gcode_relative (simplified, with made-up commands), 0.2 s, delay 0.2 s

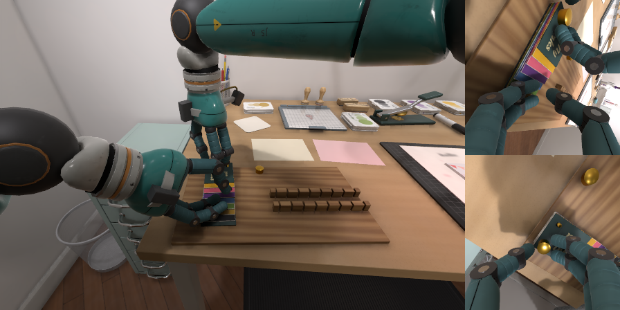R 524 40 45, 0 -1 -100, -78 -62 0, 21, tips 0 -19 145, 12 19 146, -12 18 146. L 424 16 43, 39 -66 -65, 42 -50 76, 8, tips 0 13 145, 12 -12 147, -12 -12 147. Base. Head -1 35. Camera 195 -2 286, 82 -1 -57, -2 -100 0

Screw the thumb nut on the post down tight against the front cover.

T1 G91 G1 X-0.7 Y-0.4 Z-0.8 A0.0 B0.1 C25.6 S20.6
T2 G91 G1 X0.0 Y0.0 Z0.0 A0.0 B0.0 C0.0 S11.2
